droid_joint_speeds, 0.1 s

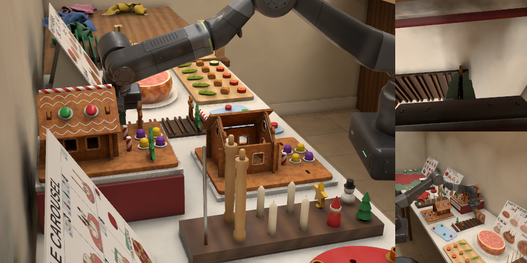R joints -14 71 36 -18 73 -87, 800 59 55, 8 -28 -96, 96 29 0, 6. Torso joints 435. Base. Camera 562 1266 580, 3 -91 -40, -100 -3 0

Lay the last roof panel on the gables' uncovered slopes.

[-0.01, -0.12, -0.07, 0.02, 0.20, -0.01, 0.94, 0.000, 0.000, 0.000, 0.00]
